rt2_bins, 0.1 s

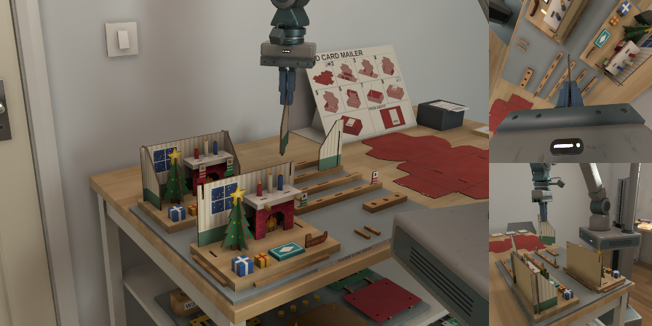R 483 310 264, 0 0 -100, 52 85 0, 3. Camera -577 711 549, 90 -26 -36, -27 -96 1

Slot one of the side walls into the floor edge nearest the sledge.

0 121 129 134 127 128 142 255
